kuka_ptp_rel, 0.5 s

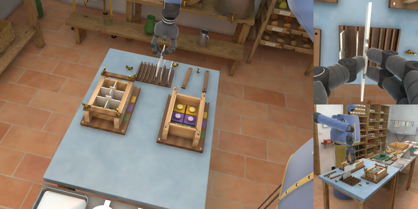R joints 108 52 -117 87 -74 10 109, 843 -486 173, 6 1 -100, 96 26 6, 0, tips 0 -11 176, 15 10 177, -15 10 178. Torso joints 774. Base. Camera 413 602 1108, 24 -62 -75, -89 -45 9

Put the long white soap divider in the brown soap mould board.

PTP_REL {A1 3.06, A2 4.01, A3 3.23, A4 20.37, A5 -2.93, A6 -3.08, A7 16.45}
SET_torso({t1 1.3})
